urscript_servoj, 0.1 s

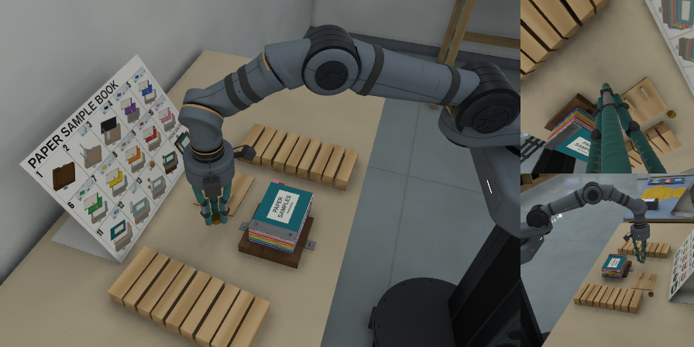R joints -13 5 66 58 -18 66 -87, 699 107 59, 0 0 -100, 98 -22 0, 23. Torso joints 845. Base. Camera 514 709 832, 9 -69 -72, -99 -13 0
servoj([-0.2355, 0.0901, 1.1583, 1.0046, -0.3155, 1.1437, -1.5131])
rq_move(209)
set_torso([0.845])
set_base([0.000, 0.000, 0.0000])

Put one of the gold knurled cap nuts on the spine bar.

servoj([-0.2297, 0.0475, 1.0087, 1.2212, -0.2956, 1.0668, -1.7640])
rq_move(254)
